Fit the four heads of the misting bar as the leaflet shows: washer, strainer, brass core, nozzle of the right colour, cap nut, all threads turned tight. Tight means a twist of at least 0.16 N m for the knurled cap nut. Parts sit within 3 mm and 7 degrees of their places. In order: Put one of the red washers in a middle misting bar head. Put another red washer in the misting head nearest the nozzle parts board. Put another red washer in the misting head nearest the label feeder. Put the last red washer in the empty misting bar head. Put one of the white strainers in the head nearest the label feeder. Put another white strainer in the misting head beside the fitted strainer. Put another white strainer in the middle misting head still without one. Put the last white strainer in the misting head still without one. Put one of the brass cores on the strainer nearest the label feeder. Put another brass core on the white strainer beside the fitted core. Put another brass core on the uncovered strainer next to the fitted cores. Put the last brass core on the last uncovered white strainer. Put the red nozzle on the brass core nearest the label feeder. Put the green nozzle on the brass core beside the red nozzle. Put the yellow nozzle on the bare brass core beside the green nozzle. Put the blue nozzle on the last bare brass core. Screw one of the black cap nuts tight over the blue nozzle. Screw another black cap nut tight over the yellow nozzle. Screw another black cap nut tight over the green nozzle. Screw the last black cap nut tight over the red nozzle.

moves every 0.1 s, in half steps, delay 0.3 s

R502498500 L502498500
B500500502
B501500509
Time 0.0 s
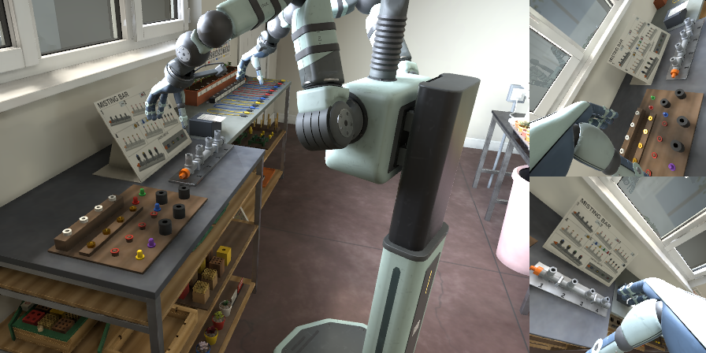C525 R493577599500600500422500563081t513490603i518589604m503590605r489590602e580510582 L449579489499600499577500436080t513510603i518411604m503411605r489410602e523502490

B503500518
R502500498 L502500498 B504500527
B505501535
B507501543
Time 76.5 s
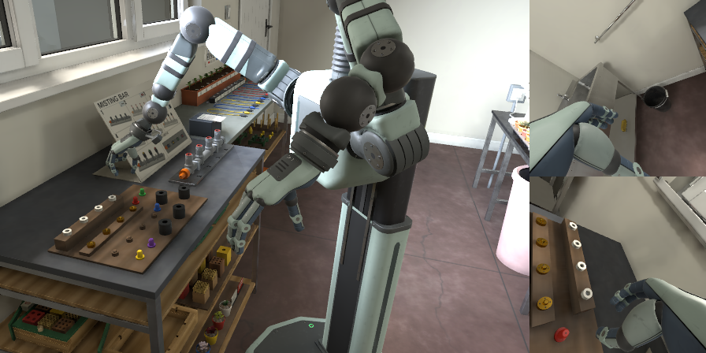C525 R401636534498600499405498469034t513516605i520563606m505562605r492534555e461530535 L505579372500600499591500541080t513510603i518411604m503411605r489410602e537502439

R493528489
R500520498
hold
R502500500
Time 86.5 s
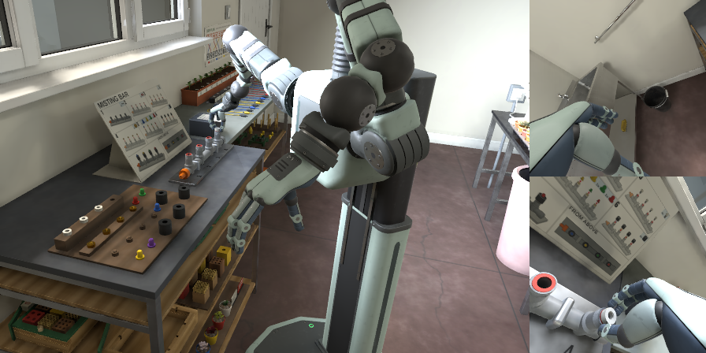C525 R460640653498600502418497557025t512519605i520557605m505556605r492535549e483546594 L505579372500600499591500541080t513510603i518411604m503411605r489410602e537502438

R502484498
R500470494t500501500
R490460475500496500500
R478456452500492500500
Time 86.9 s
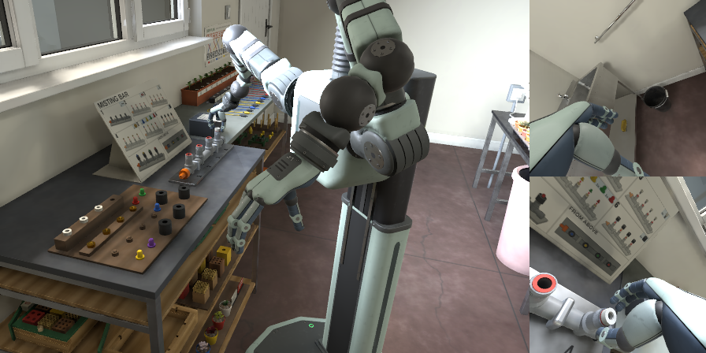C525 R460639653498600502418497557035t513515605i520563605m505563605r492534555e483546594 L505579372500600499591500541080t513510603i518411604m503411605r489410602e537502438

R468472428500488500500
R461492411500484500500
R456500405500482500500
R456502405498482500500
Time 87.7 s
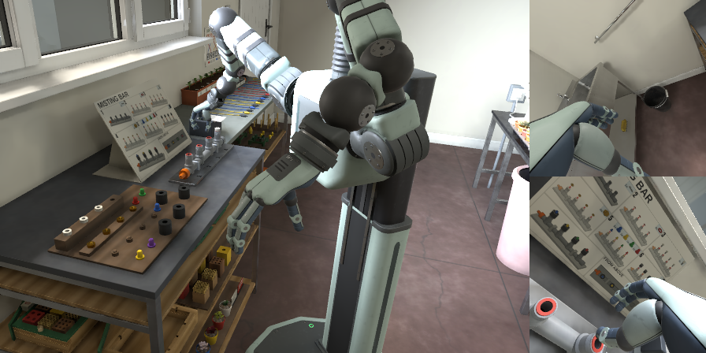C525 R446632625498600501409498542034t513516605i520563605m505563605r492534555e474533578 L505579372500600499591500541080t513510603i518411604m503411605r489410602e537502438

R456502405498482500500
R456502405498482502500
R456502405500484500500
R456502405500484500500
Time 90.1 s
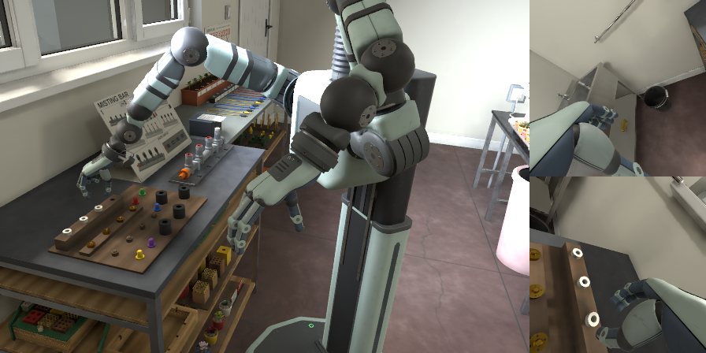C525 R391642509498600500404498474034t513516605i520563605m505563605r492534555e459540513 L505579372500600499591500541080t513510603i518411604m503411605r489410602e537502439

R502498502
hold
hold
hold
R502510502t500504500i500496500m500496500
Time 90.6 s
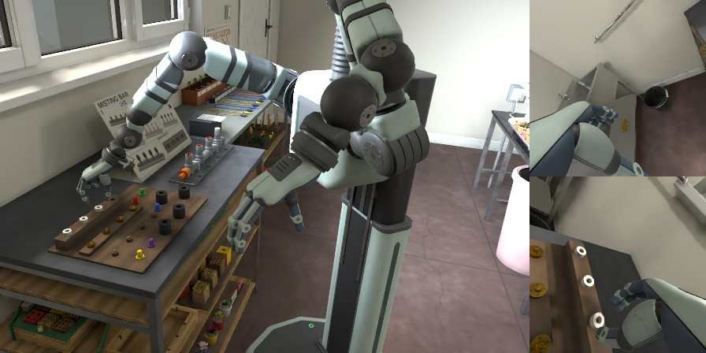C525 R390645509497600500404497473034t513516605i520563605m505563605r492534555e458543513 L505579372500600499591500541080t513510603i518411604m503411605r489410602e537502439

R502520502t500503500i499498500m500499500
R502524502t500507499i499496499m500497499r500500499
R502522500t500502500i500497500m500498500r500500501
R504516500t500502500i500498500r500500501
R504512500t500505499i500497500m500497500r500500499
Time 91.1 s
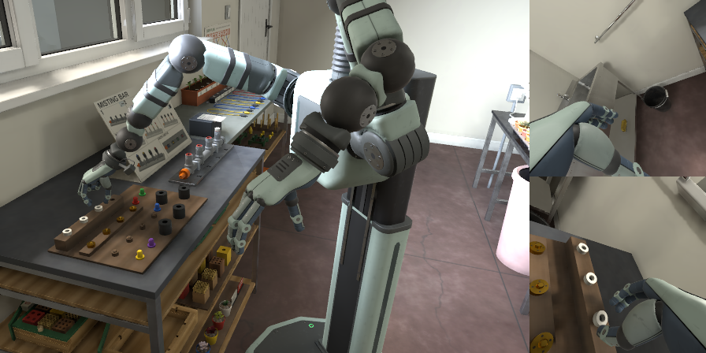C525 R391648509497600500404497473029t513519605i520561605m505561605r492534555e457545513 L505579372500600499591500541080t513510603i518411604m503411605r489410602e537502439

Rt500501500i500499500m500499500r500501500
Rt500499500
Ri500501500r500500501
Rt500497501
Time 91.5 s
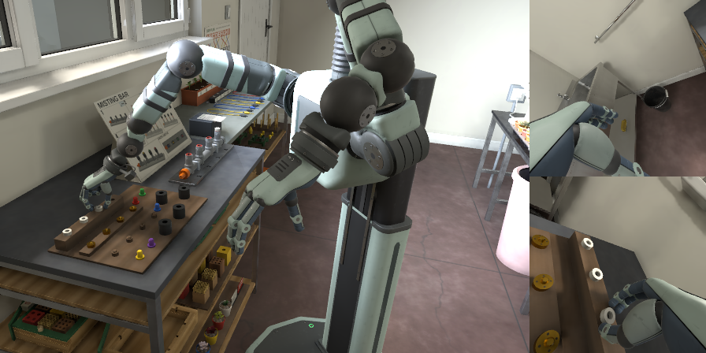C525 R391651509497600500404497473023t513522604i520557605m505558605r492534555e456548513 L505579372500600499591500541080t513510603i518411604m503411605r489410602e537502439

Rt500500501i500498500m500499500
R502500502500498500500t500503500i500495500m500495500
R502500502500496500500t500505500
Rt500505500i500495500m500495500
Ri500495500m500495500
Rt500501500i500499500m500495500
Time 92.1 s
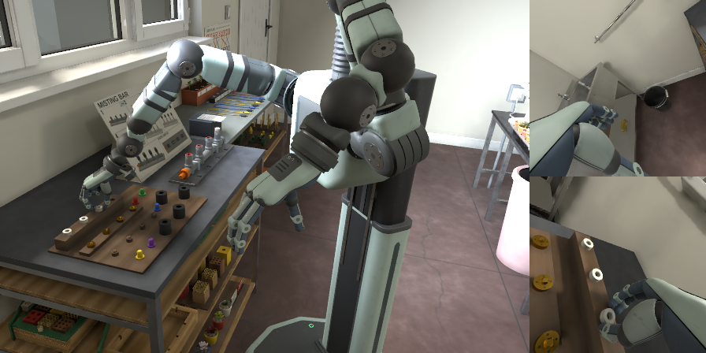C525 R391651509497600500404497472021t513522605i520556605m505556605r492534556e456548513 L505579372500600499591500541080t513510603i518411604m503411605r489410602e537502439

Rt500503499i500499500m500499500
Rt500508498i499497499m500499499r500500499
R502500502t501513496i499495498m500498498r500500497
Rt501515496i499494498m500496498
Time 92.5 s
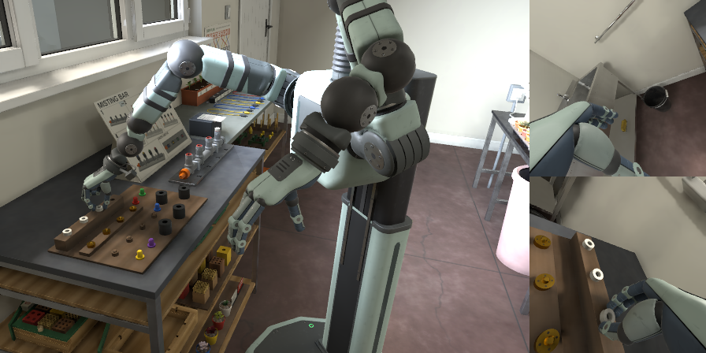C525 R391651509497600500404497471016t513523605i520552606m505551606r492534556e456548513 L505579372500600499591500541080t513510603i518411604m503411605r489410602e537502439

Rm500495498
Rt501512497i499493498r500500498
Rr500500498
Rr500500498
R502498500
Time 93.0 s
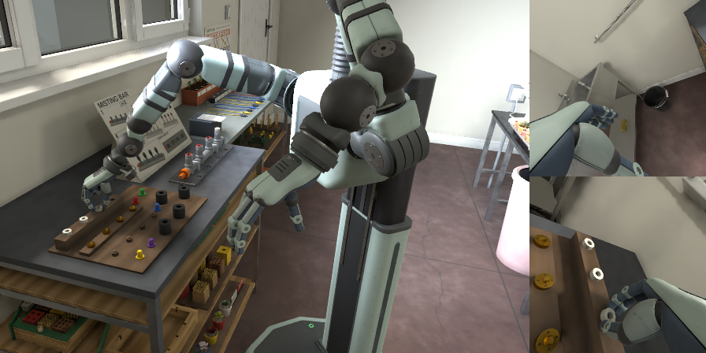C525 R391651509498600500404498471013t513526604i520552605m505551605r492534553e456548513 L505579372500600499591500541080t513510603i518411604m503411605r489410602e537502439

Rr500500498
hold
R502496500
R502484500r500501498
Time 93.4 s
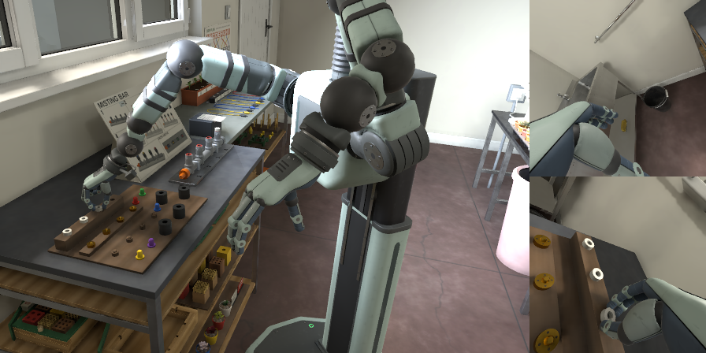C525 R391651509497600500404497471013t513526605i520552605m506551605r492534551e456548513 L505579372500600499591500541080t513510603i518411604m503411605r489410602e537502439

R502470500
R504448504
R509430511500502500500
R521434536500508500500r500501499e523448508
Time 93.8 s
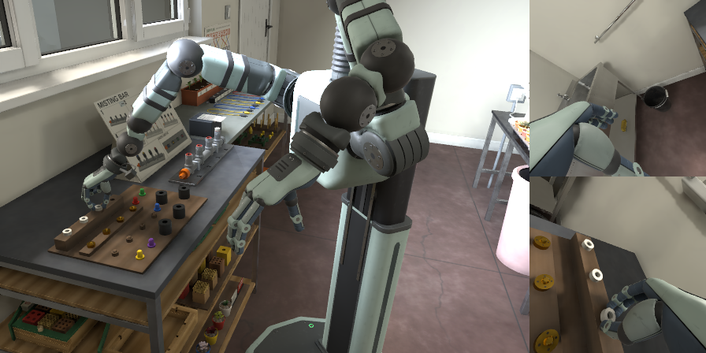C525 R391650509497600500404497471013t513526605i520552605m506551605r492534549e456547513 L505579372500600499591500541080t513510603i518411604m503411605r489410602e537502439

R535450565500512500500e519452517
R545470585500516500500e512462529
R547482593498518500500e509470535
R550488594500518498500e507476540
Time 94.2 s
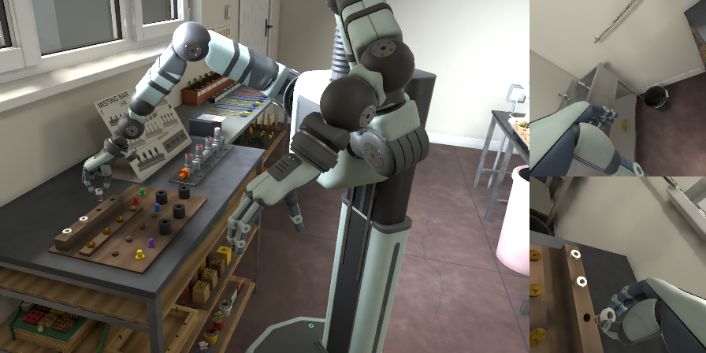C525 R393637512497600500404497474013t513526605i520552605m506551605r492535548e461536514 L505579372500600499591500541080t513510603i518411604m503411605r489410602e537502439

R549488592500518498500e505476542
R549486590500518500500
R549486590500518500500
R549488592500518500500
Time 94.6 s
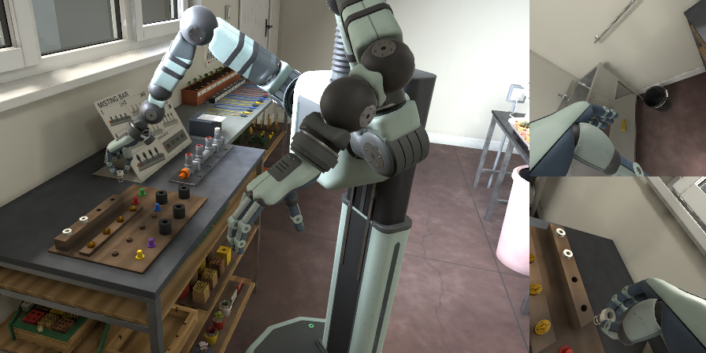C525 R403632532497600500401497486013t513526605i520552605m506551605r492536547e464528522 L505579372500600499591500541080t513510603i518411604m503411605r489410602e537502439

R549488590500516500500
R549488592502518500500
R549488592502518500500
R549488590500518500500
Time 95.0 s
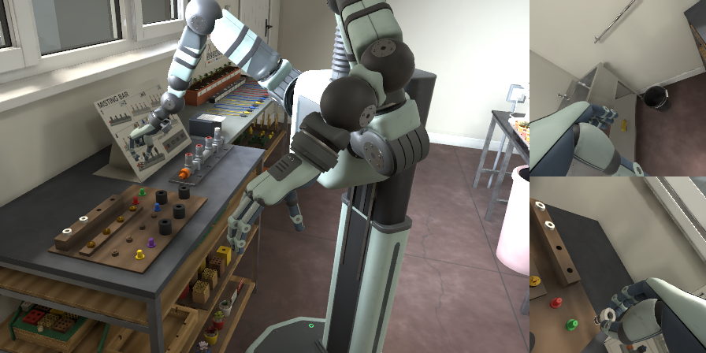C525 R413630552497600500400497500013t513526605i520552605m506551605r492536547e465523533 L505579372500600499591500541080t513510603i518411604m503411605r489410602e537502438

R549488590500518500500
R549488590500518498500
R549488590500518500500
R549490592500518500500
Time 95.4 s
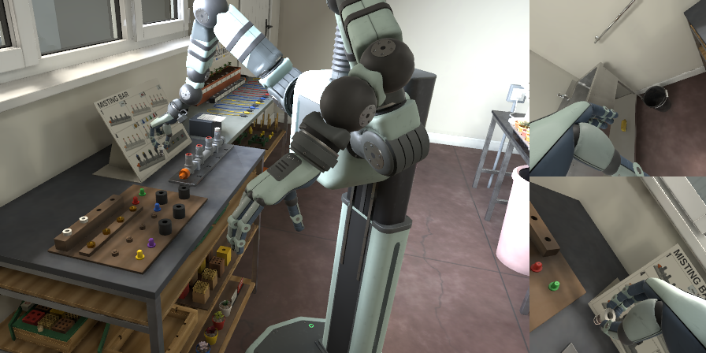C525 R424627573497600501401497514013t513526605i520552605m506551605r492536547e469520546 L505579372500600499591500541080t513510603i518411604m503411605r489410602e537502438

R549490590500518500500
R549490590502518500500
R551490592502518500500t503511497
R549490590500518500500
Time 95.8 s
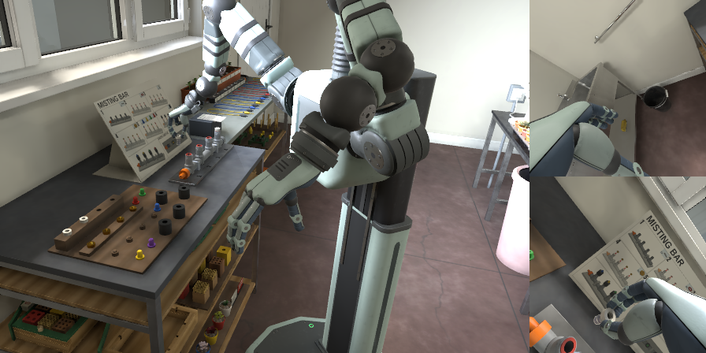C525 R434625593498600500404497527013t513526605i520552605m506551605r492536547e473520558 L505579372500600499591500541080t513510603i518411604m503411605r489410602e537502438

R549492586500516500500
R544494579500516500500e498524530
R538496569502514500500e490528523
R528508550502510500500e498526526
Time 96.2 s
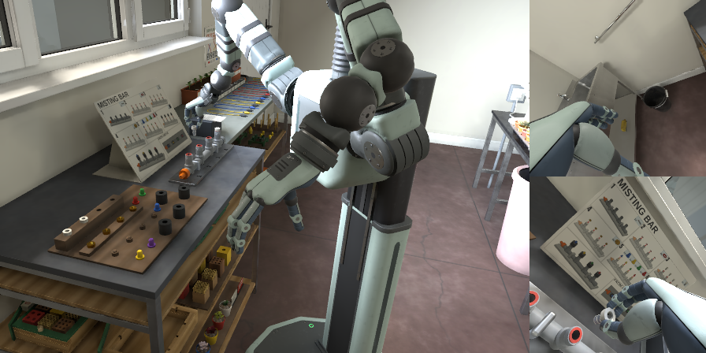C525 R445623614498600501409498541013t514526605i520552605m506551605r492536547e478521569 L505579372500600499591500541080t513510603i518411604m503411605r489410602e537502438

R521520532500506502500
R511522517t500512497
R506518506502502500500
R504510500
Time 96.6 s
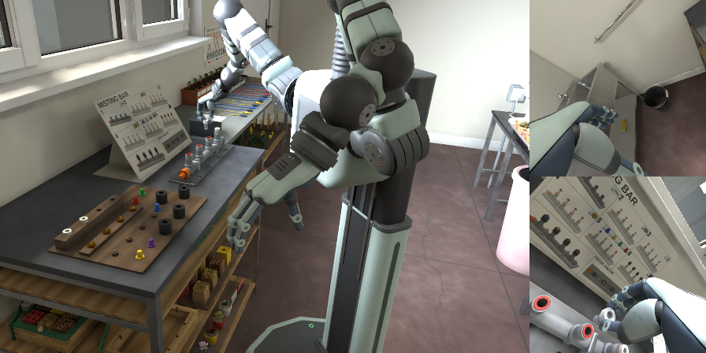C525 R453624629498600501413498549013t514525605i520552605m506551605r492536547e478526576 L505579372500600499591500541080t513510603i518411604m503411605r489410602e537502438

R502502498500500500500
R502498498
hold
hold
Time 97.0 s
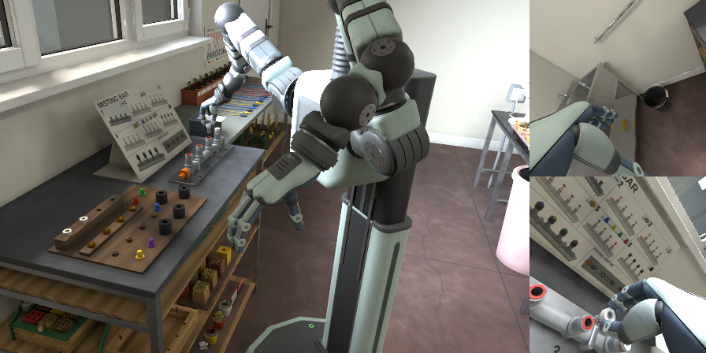C525 R454628632498600502414497551013t513526605i520552605m506551605r492536547e478529579 L505579373500600499591500541080t513510603i518411604m503411605r489410602e537502438

R502508498
R504518498
R504522498
R504522500
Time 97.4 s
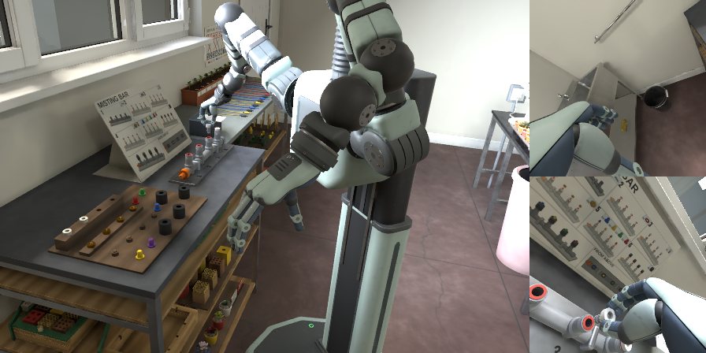C525 R454628631498600502414497551013t513526605i520552605m506551605r492536547e478529579 L505579372500600499591500541080t513510603i518411604m503411605r489410602e537502438

R504518500
R504512500
R502506498
hold
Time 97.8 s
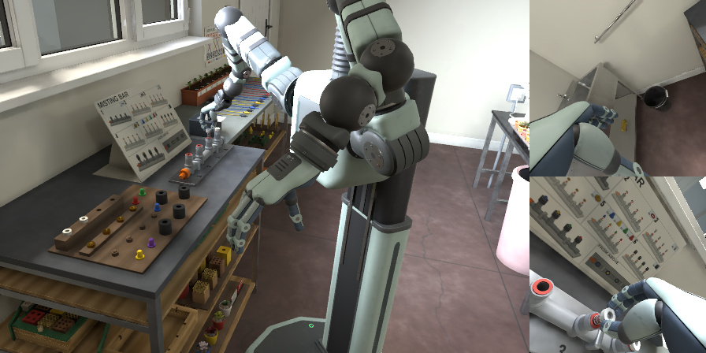C525 R454634631498600501414498551013t513526605i520552605m506551605r492536547e478532581 L505579372500600499591500541080t513510603i518411604m503411605r489410602e537502438

hold
hold
R502508500
R502518500
R502518500
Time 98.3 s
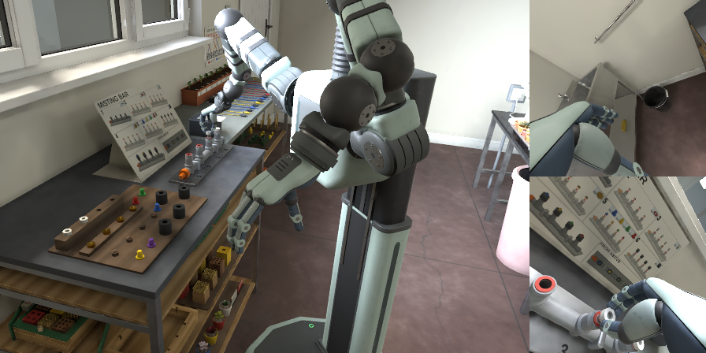C525 R454635631498600502414497551013t513526605i520552605m506551605r492536547e478534582 L505579372500600499591500541080t513510603i518411604m503411605r489410602e537502438

R504514500
R504508500
hold
hold
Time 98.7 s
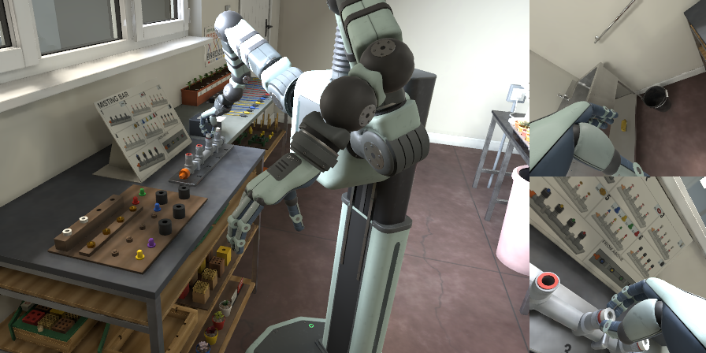C525 R454638631498600501414497551013t513526605i520552605m506551605r492536547e478536584 L505579372500600499591500541080t513510603i518411604m503411605r489410602e537502438

hold
R504502498500498500500t501509497i499495498m500496498
R504502498500496500500t500503499i500498499m500499499
Rt500499500i500501500m500501500
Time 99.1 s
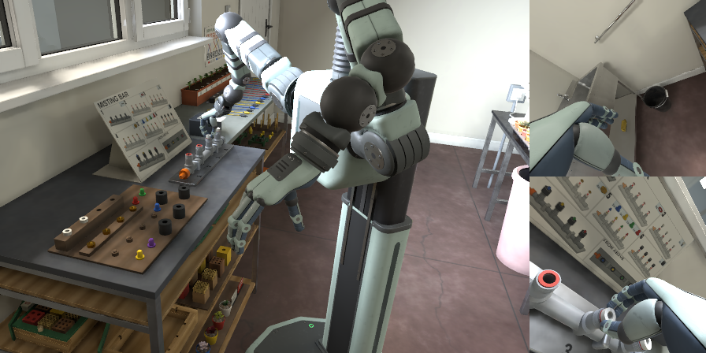C525 R454639631498600502414497551013t513526605i520552605m506551605r492536547e478536584 L505579372500600499591500541080t513510603i518411604m503411605r489410602e537502438

hold
Rt500499500i500501500m500501500
Rt500499500i500501500m500501500
Rt500497500i500503500m500503500
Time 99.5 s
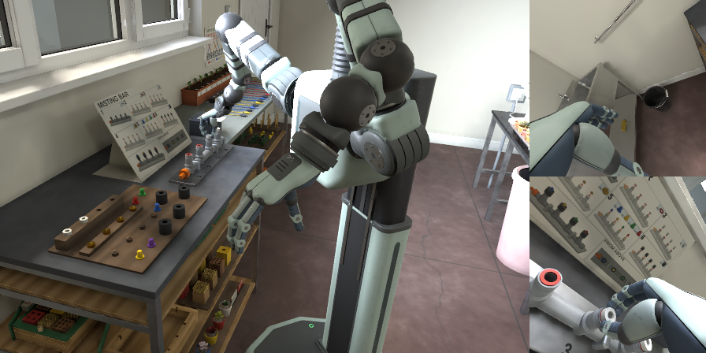C525 R454639631498600502413497549016t513524605i521553605m506552605r492536547e478537585 L505579372500600499591500541080t513510603i518411604m503411605r489410602e537502438

R502498500t500494500i499507500m500508500r500499502
Rt500492500i499508500m500512500r500499504
Rt500495500m500508500r500499504
Ri500503500r500499505
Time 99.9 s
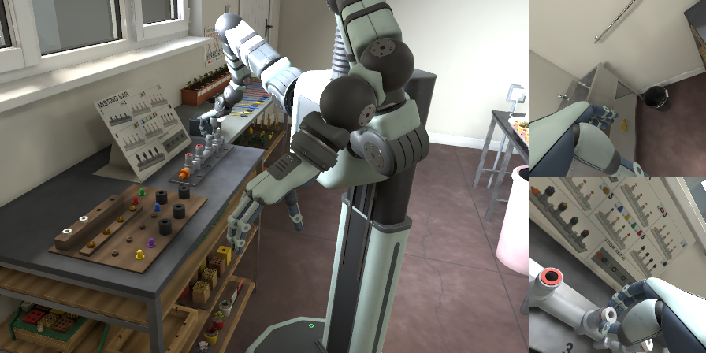C525 R454639631498600502413497549020t513522605i521555605m506554605r492536547e478537585 L505579372500600499591500541080t513510603i518411604m503411605r489410602e537502438

Rr500499505
R502494498
R502482498
R499468492
